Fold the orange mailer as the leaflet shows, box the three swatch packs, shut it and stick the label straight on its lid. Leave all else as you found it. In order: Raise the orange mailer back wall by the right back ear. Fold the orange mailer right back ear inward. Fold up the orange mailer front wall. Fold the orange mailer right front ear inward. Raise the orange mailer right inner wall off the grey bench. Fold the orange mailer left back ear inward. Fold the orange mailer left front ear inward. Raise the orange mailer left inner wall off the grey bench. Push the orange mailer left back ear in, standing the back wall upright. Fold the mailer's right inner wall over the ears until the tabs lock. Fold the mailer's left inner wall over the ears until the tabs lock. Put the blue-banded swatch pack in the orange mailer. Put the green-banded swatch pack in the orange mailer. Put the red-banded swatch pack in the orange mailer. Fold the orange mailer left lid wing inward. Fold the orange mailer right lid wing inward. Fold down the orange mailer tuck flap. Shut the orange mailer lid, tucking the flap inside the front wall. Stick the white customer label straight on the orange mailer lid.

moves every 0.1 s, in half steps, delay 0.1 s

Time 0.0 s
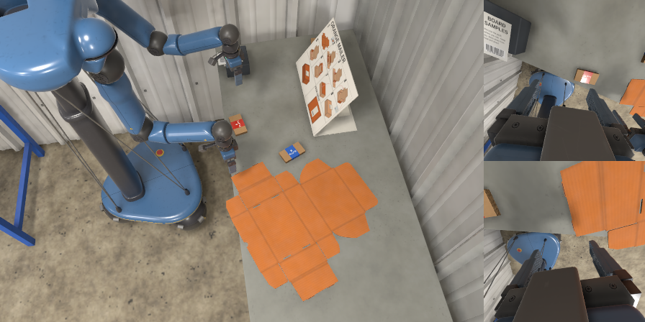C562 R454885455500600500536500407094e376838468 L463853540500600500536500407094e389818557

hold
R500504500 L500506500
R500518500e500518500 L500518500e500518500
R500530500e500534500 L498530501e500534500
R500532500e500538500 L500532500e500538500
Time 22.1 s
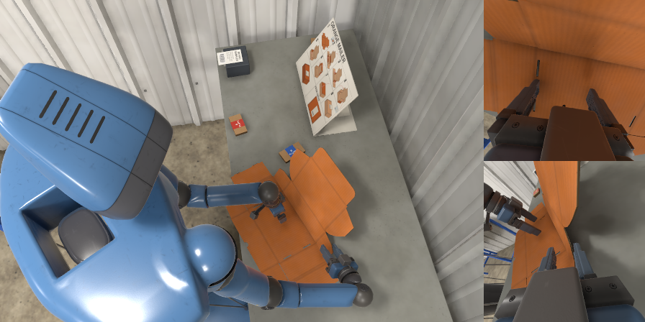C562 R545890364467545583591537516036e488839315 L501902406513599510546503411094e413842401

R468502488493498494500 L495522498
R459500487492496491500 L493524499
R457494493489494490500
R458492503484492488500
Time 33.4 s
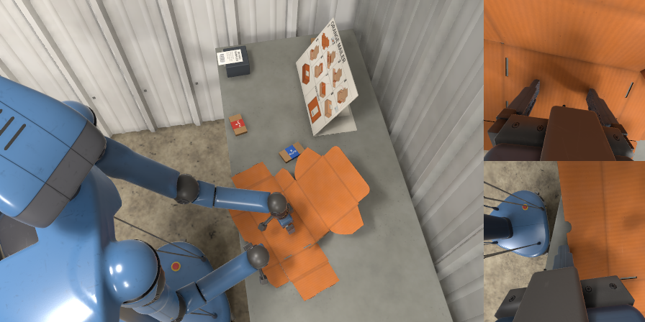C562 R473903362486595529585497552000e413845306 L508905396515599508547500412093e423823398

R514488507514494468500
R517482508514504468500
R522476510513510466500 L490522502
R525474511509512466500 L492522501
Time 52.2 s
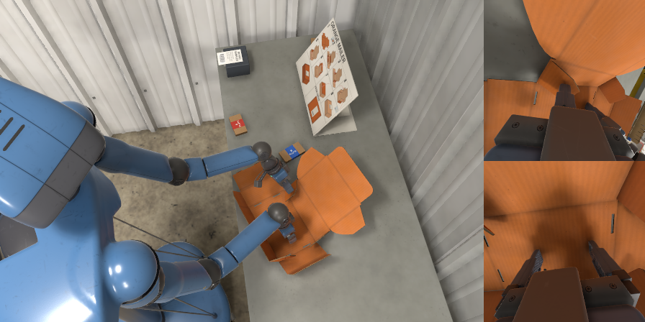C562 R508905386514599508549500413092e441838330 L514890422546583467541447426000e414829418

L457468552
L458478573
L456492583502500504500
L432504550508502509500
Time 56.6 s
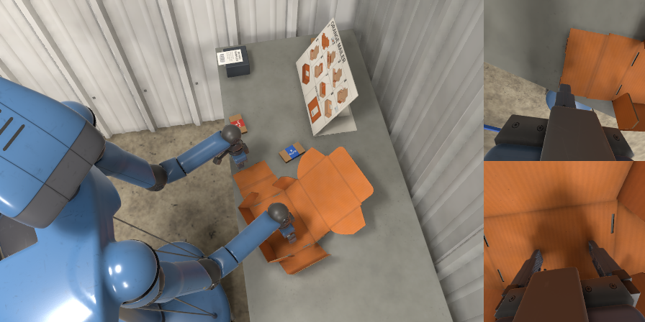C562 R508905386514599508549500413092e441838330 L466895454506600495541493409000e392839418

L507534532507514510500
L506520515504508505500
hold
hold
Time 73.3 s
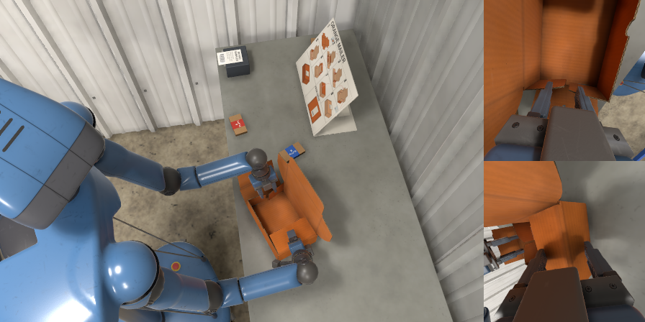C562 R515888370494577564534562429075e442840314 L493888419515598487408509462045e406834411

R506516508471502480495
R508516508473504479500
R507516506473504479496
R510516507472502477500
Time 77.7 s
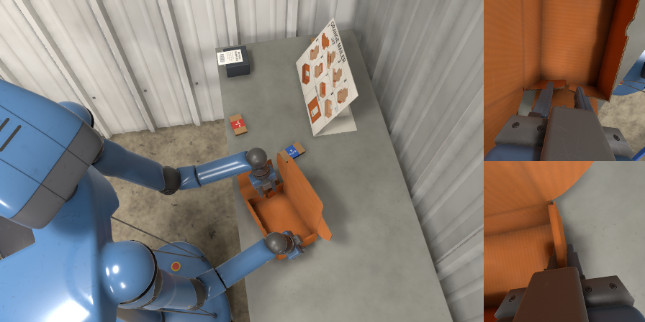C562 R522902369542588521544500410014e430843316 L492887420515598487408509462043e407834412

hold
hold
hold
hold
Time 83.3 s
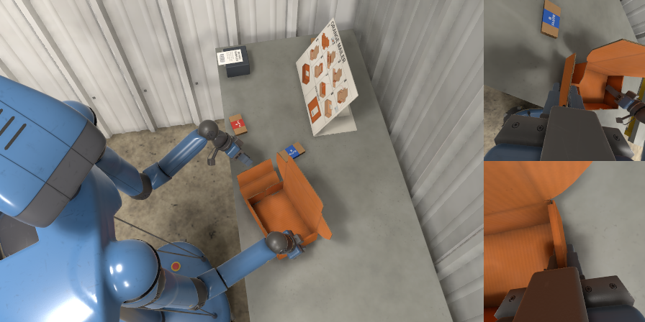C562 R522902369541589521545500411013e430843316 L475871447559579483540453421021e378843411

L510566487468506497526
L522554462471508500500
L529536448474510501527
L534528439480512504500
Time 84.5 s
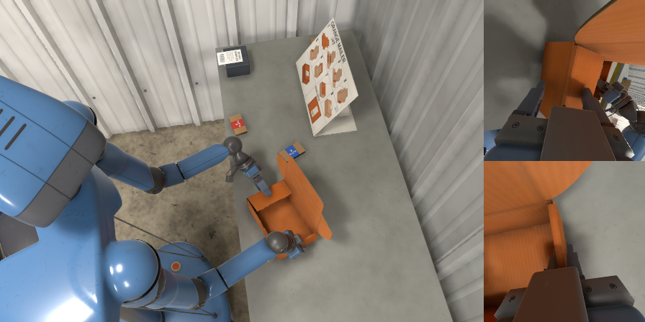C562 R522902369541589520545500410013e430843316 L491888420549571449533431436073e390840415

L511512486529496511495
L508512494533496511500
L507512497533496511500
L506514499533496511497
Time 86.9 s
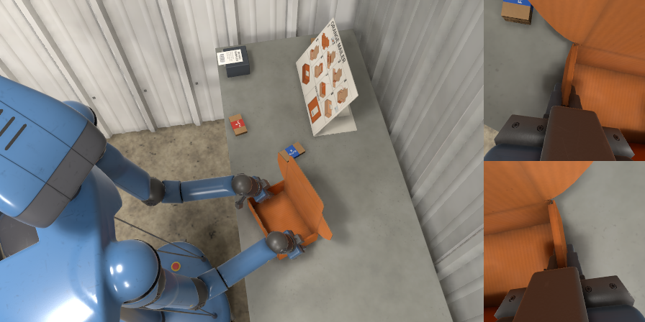C562 R522902369541589520544500410013e430843316 L495899424543587522545500411014e390841405

hold
hold
hold
hold
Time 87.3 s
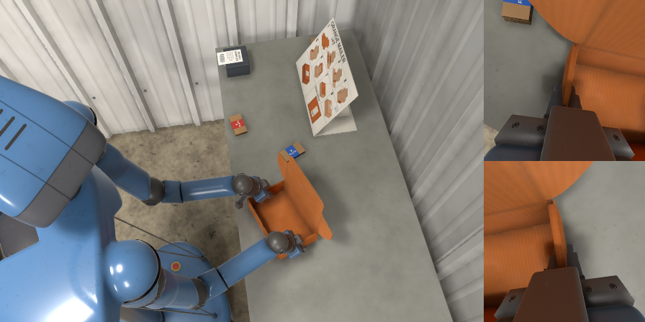C562 R522902369541589520544500410013e430843316 L495899424543588522545500411013e390841405

L503508503500498500507
L503516503
L503524503500500500500
L503532503
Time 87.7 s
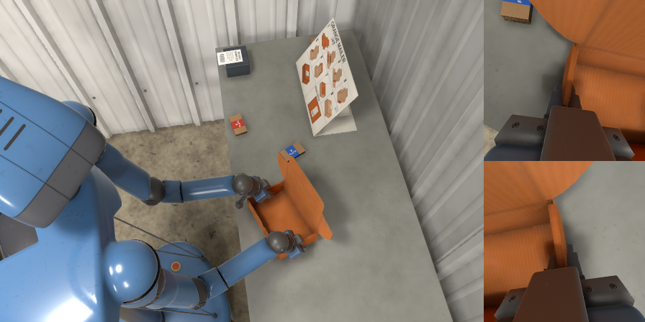C562 R522902369541589520544500410013e430843317 L495899424543588521545500411013e391841405

R502506504504498494500 L503538503501500502507
L503540501
L503544501
L503548503
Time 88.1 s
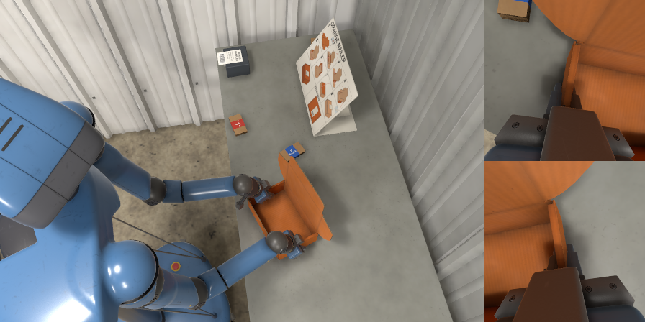C562 R522902369541589519543499410013e431843317 L495902424542588521545500411014e392840405

L503546503
hold
hold
hold
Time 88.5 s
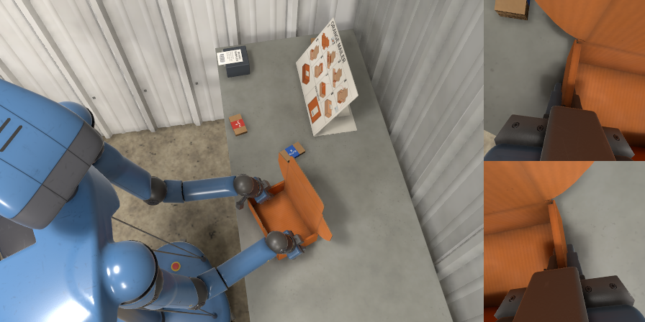C562 R522902369541589519543499410013e431843317 L495902424542589521545500411014e393840405

R506502508504496494510 L504534505
R508500508504496494517 L504526505503500497510
R508496509 L506518504502500495507
R510492509 L506510504502500495516
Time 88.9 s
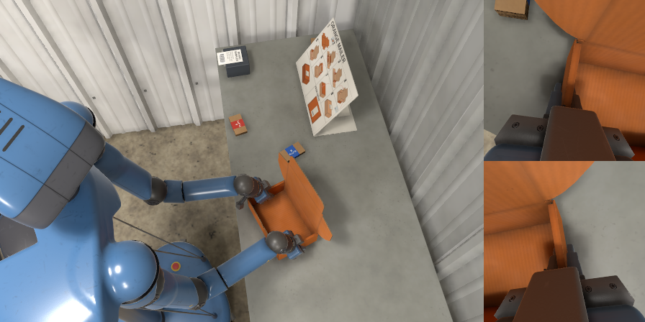C562 R522902369541589519543499410013e430843317 L495902424541589521545500410014e393840405

L506500504
R503498501 L505494502
R497482499501500502500 L501496502
R495460498499500507507 L500494500501500497511
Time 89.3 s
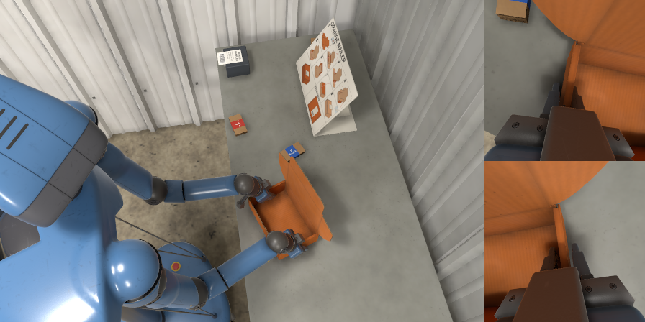C562 R523901370542588521545500411030e430843316 L496901424542588521545500410023e392841405

R491434495494500511500 L495478498499500503500
R487418495491500515508 L494458496496500506505
R473418492493494514500 L491434495494500511500
R454432490494488511511 L487416499494498516505
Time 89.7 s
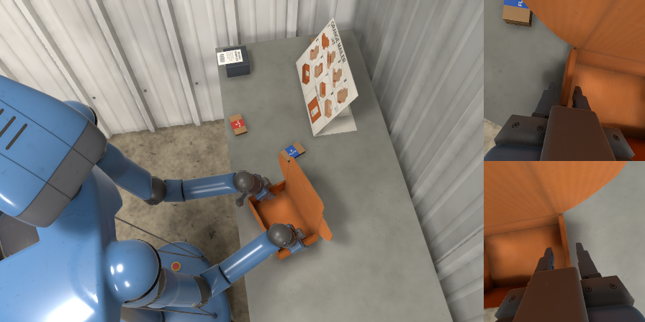C562 R521886369535592517545500411045e432842318 L495895424540590519545500411037e392841405

R428460486494480507500 L474420516493498514500
R408484484496474502511 L462436537494496511503
R398494482499472498500 L449464562495494509500
R399496483499472498509 L443488580498494505503
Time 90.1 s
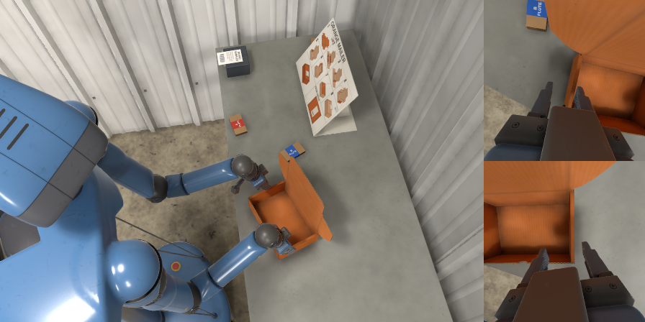C562 R504878365529594519559499419067e424844313 L489879429531594516547500412045e394840407

R408496484499472498500 L440500588499494503500
R417498486500474500504 L441500589500494500503
R439498490498482501500 L443500589501494502500
R462498493498488501500 L443500584499492503503
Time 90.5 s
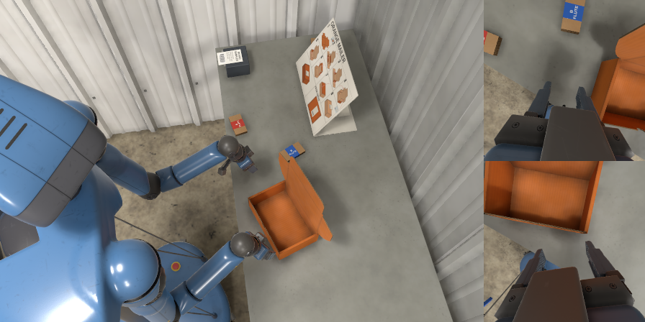C562 R484877362526594525574498432080e409844303 L475878448529594516551499414051e387842411

R482500495500494500500 L444500586501492502500
R495502498 L442500587501494502504
L440500588501494502500
L440498588499492503503
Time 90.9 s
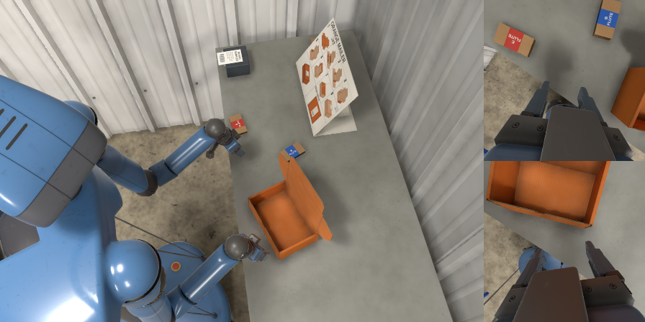C562 R481877361525594525576497435080e405844300 L464878465527595517554500416058e383842414

L442498587499492503500
L442498587501494502503
L442498587500494500500
L442498587500492500503
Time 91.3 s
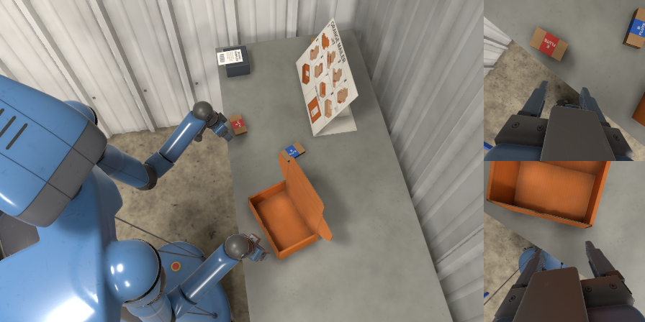C562 R481877361525594525576497435080e405844300 L449878487525595517559499419064e382842419

L442498587501492502500
L442498587501494502503
L441498585501494502500
L441498585499492503503
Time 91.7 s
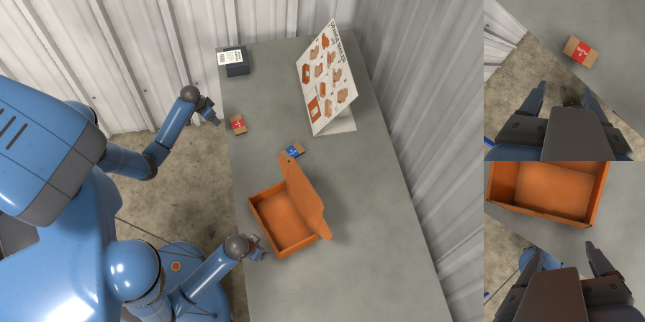C562 R481877361525594525576497435080e405844300 L437877506524595518563499422070e382840428

L442498587499492503500
L442498587501494502503
L442498587501494502500
L441498585501492502503
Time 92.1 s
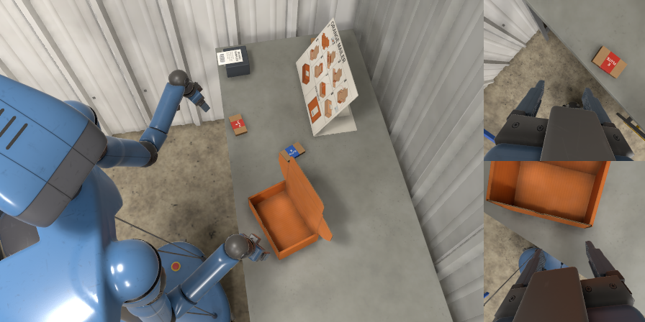C562 R481877361525594525576497435080e405844300 L424877525521596519567500426076e381835440

L444498581501492502500
L450498575
L463496556500496500500
L476498535
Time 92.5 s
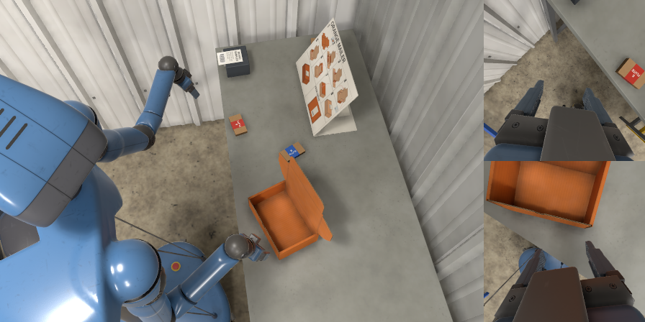C562 R481877361525594525576497435080e405844300 L412877542520596519570500429079e380828453

L488498516501498502500
hold
hold
R500500500
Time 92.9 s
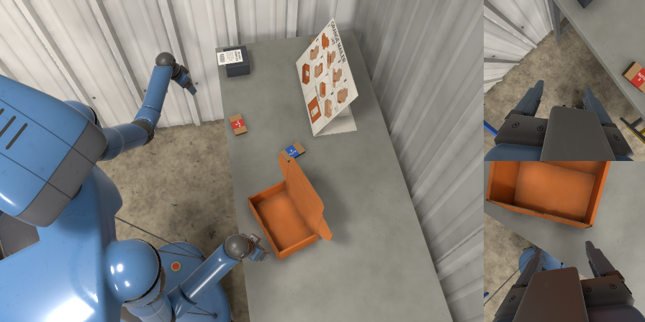C562 R481877361525594525576497435080e405844300 L410877546519596519571500430079e379826457

hold
hold
R497498499
hold
R497498499
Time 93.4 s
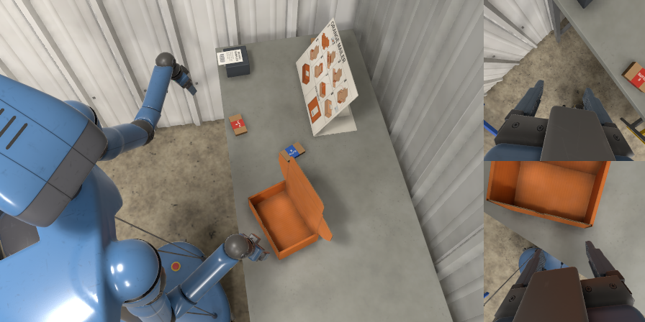C562 R481877361525594525576497435080e405844300 L410877545519596520571500430079e379826457

hold
L498498501
hold
hold
B501504498
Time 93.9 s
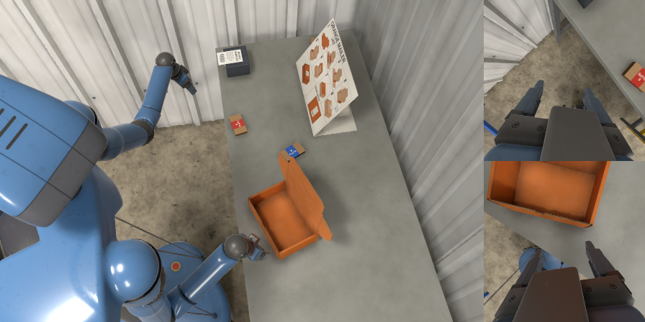C562 R480877361525594525576497435080e405844300 L410877546519596520571500430079e379826457

B502509494
B503515489
B504521486
B506527483
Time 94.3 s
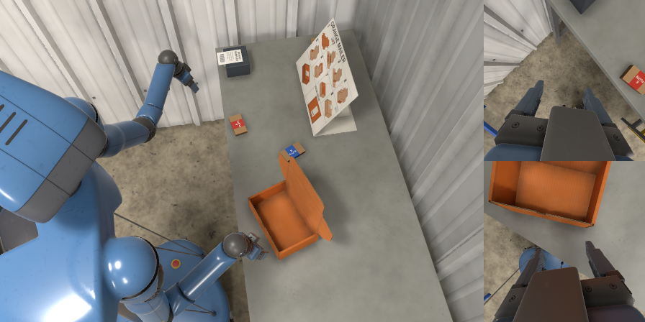C562 R480877362525594525575497434080e403844302 L412876548519596520570501428079e380826460

L499504503 B508531479
B509536476
B510540473
B511544469
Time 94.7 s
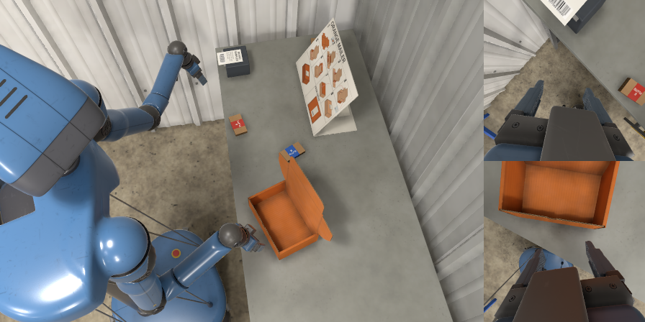C562 R477877370527594523570497429080e397844314 L423877560521596518564500423079e384826473

B512548466
B513552465
B514555463
B515558461
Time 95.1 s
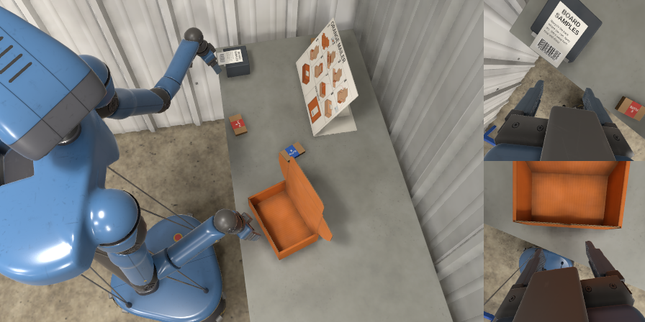C562 R475877380529594520563497423080e389844333 L438876574522596516557500418079e392826492

B515560459
B516562457
B516563456
B517564456
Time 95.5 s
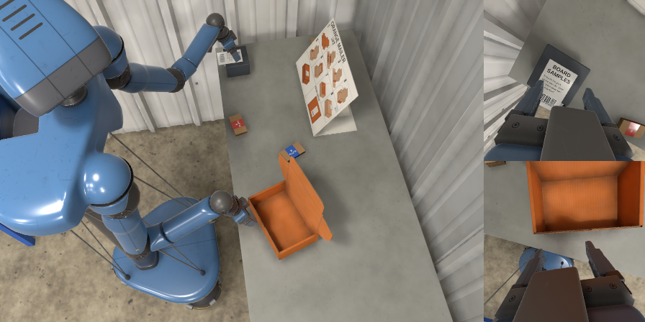C562 R473877394531594516553497415080e382844358 L461877591524596513546500411079e405826515

B517565456
B517565456
B516564456
B516563457
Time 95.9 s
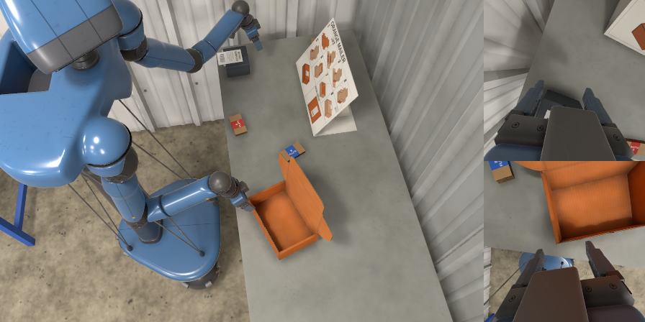C562 R472877409533594512541497409080e378844386 L488877605526596509534500406079e422826539

B516561458
B515559460
B514556461
B514554463
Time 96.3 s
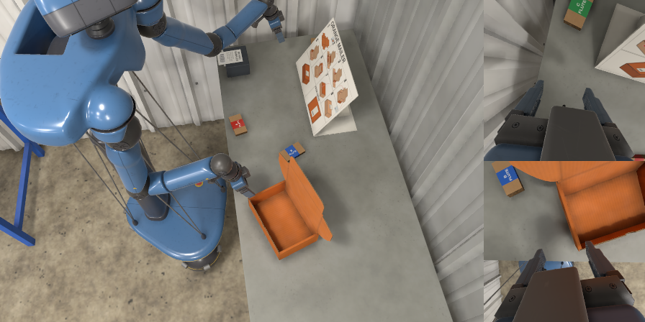C562 R475877424535594507527497404080e377844412 L518877617527596506520500402079e441826558

B513551465
B512547468
B510543471
B509539474
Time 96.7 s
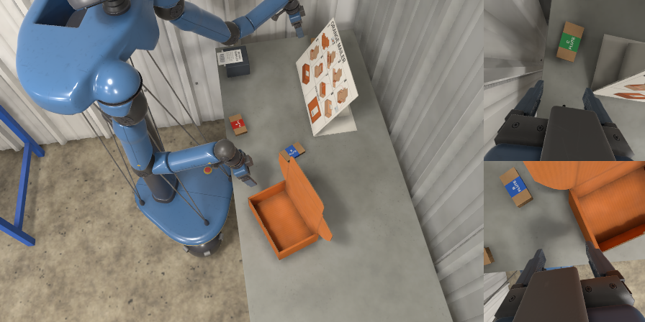C562 R478877436535594503517497401080e380844434 L541877622527596503509500400079e459826572

B508534477
B507529480
B505523484
B504518488
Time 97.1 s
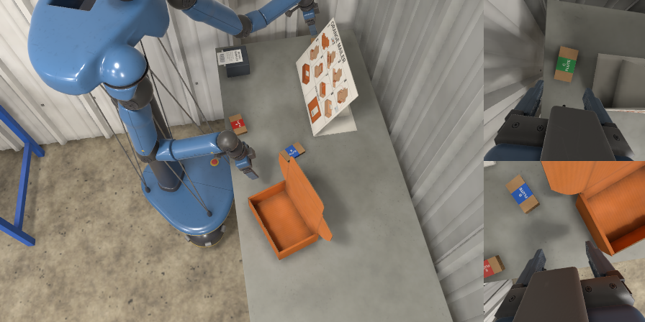C562 R480877443535594501510497401080e383844449 L556877625527596501503500400079e472826581

B503513491
B502508495
hold
hold
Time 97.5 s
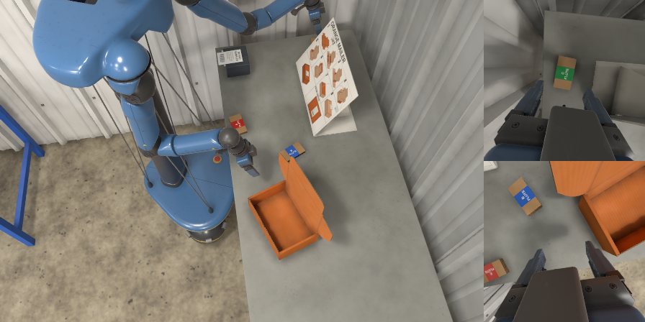C562 R481877445535594500508497400080e384844455 L562877625527596500500500400079e477826584

hold
hold
hold
hold
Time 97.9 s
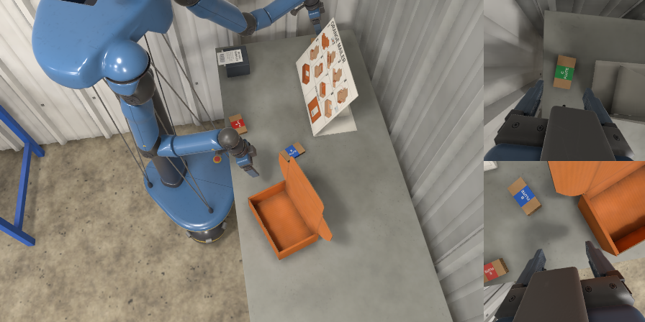C562 R481877444535594500508497400080e384844454 L561877625527596500500500400079e477826584

R514506516499496503500 L511516500
R528514529500490504500 L522532495500502500500
R546522545500482504500 L534546492500504500500
R561528558499478507500 L537552490500504500500
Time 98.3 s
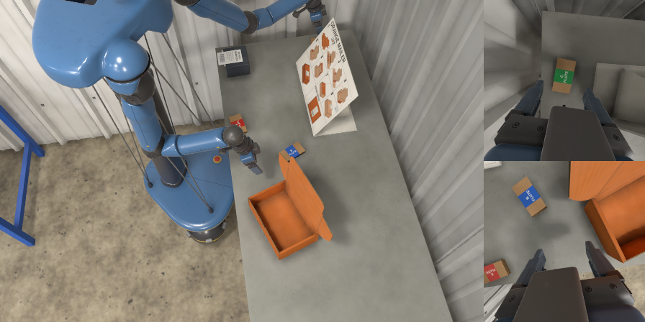C562 R485879449533594502513497401080e388844454 L564882624527596500499500400079e479824584

R569528563500476509500 L532544493
R573528562500474509500 L523530497499502498500
R577526556500474509500 L511512500
R580522548500476509500
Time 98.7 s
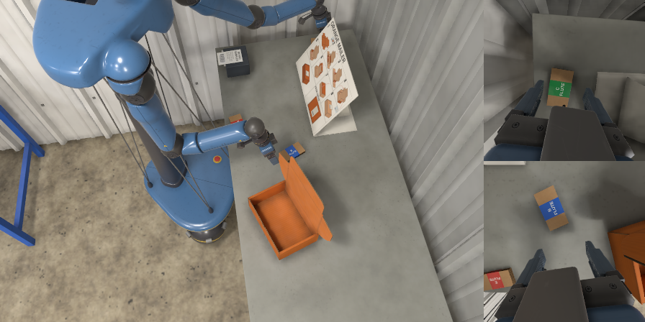C562 R501885463526596506532498405080e405844453 L571890623528596499497500400079e485819586

R580516539501476506500
R577514532501478506500
R558510523500484504500 L500500500
R536506513499492503500
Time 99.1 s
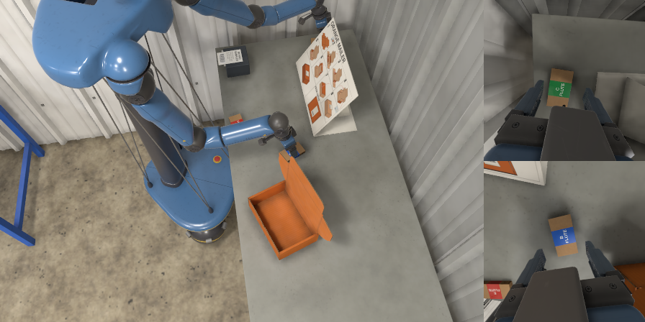C562 R517889470519598510547499411080e426840456 L571890623528596499497500400079e485818586

R516502506500496500500
hold
hold
hold
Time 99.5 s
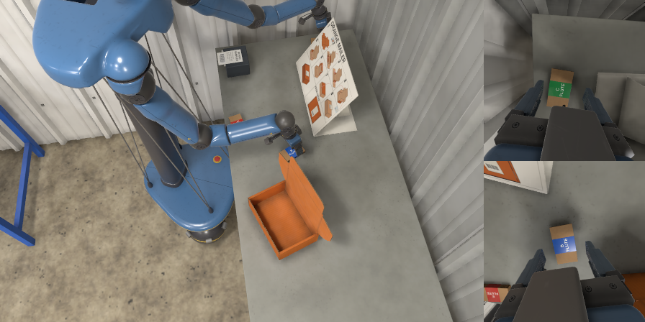C562 R522890472518598510551500414080e432837457 L571890623528596499497500400079e486818586

hold
hold
R501500497
hold
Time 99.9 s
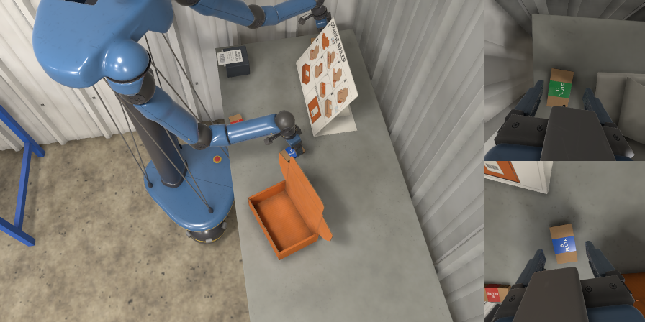C562 R522890472518598510550500414080e432837457 L571890623528596499497500400079e486818586

hold
hold
R496520500 L490518502
R492542501 L483538505501498502500
R492550501500502500500 L481548506501496502500
